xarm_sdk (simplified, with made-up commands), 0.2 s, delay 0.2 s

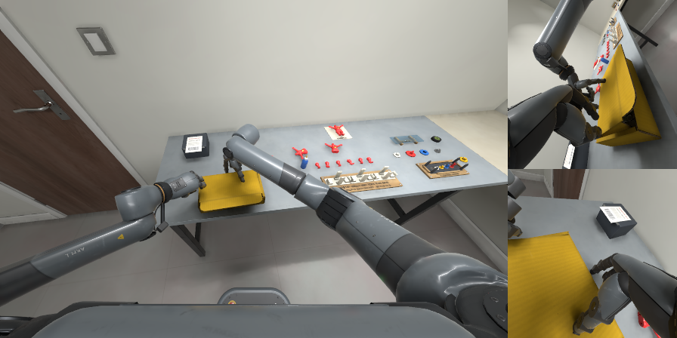R 584 83 64, -29 -11 -95, 71 64 -29, 62, tips 17 -7 123, 28 99 125, 6 44 75, -13 40 67. L 481 213 115, 52 2 -86, -50 82 -28, 3, tips 17 -32 124, 25 -60 124, 6 -44 75, -13 -40 66. Base. Head 0 50. Camera 127 0 646, 64 0 -77, 0 -100 0
right.set_servo_cartesian([584.5, 83.3, 64.4, -162.8, -6.1, 129.9])
right.set_gripper_position(548)
right.move_thumb(16.7, -7.0, 123.4)
right.move_index(28.4, 99.2, 125.3)
right.move_middle(5.6, 43.7, 75.0)
right.move_ring(-13.1, 40.3, 67.0)
left.set_servo_cartesian([480.8, 213.3, 115.0, -161.7, 25.7, -140.4])
left.set_gripper_position(28)
left.move_thumb(17.0, -32.1, 123.8)
left.move_index(24.6, -59.5, 124.0)
left.move_middle(5.6, -44.1, 75.2)
left.move_ring(-13.1, -39.9, 66.4)
base.move(0.0, 0.0, 0.0)
head.move(0.1, 50.1)

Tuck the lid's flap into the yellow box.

right.set_servo_cartesian([583.6, 83.0, 62.2, -162.9, -6.2, 129.9])
right.set_gripper_position(539)
right.move_thumb(16.8, -6.4, 123.5)
right.move_index(28.0, 99.2, 125.3)
right.move_middle(5.6, 44.0, 74.9)
right.move_ring(-13.2, 40.4, 67.0)
left.set_servo_cartesian([441.8, 162.8, 124.6, -158.2, 15.7, -114.6])
left.set_gripper_position(30)
left.move_thumb(16.3, -32.0, 123.3)
left.move_index(24.7, -60.6, 125.1)
left.move_middle(5.6, -44.1, 75.3)
left.move_ring(-13.4, -39.9, 66.5)
